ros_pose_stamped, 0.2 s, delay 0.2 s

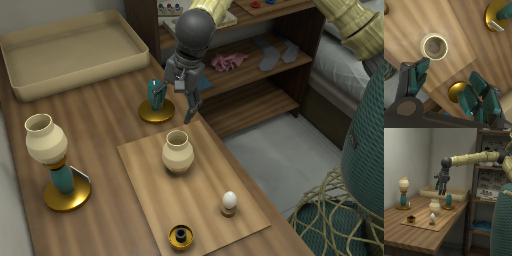R 706 37 990, 23 1 -97, 91 -37 21, 81. Base. Camera 611 720 1597, 5 -71 -70, -100 -7 0
pose: {position: {x: 0.7059, y: 0.0375, z: 0.9901}, orientation: {x: 0.822, y: 0.558, z: 0.098, w: 0.059}}
gripper: {position: 0.0808}
base: {forward: 0.0000, left: 0.0000, turn_left: 0.000}

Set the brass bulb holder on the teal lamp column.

pose: {position: {x: 0.6896, y: 0.1352, z: 0.9818}, orientation: {x: 0.673, y: 0.735, z: 0.056, w: 0.054}}
base: {forward: -0.0001, left: 0.0000, turn_left: 0.000}
